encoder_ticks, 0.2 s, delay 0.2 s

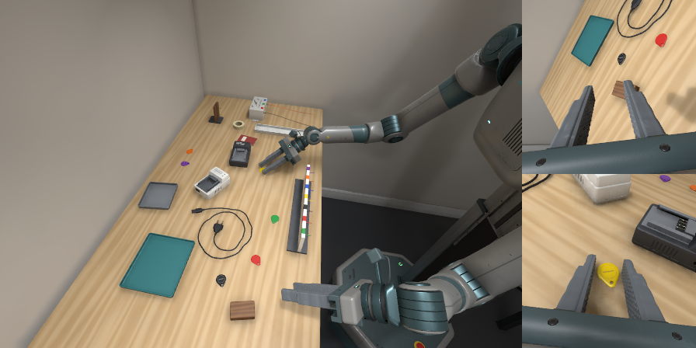R joints 16 22 -19 78 -132 34 -27, 736 -234 17, 75 38 -55, 45 -89 0, 37. L joints 5 -3 31 126 31 -85 100, 577 352 191, 80 -17 -57, -54 -61 -58, 42. Torso joints 868. Base. Camera 637 595 802, 9 -71 -70, -98 -17 4
2230,2296,1837,2933,543,2430,1738,37,2101,2018,2406,3480,2402,1080,3184,42,868,0,0,2048

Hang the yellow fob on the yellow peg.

2229,2296,1838,2938,540,2433,1742,27,2101,2018,2406,3480,2402,1080,3184,42,868,0,0,2048
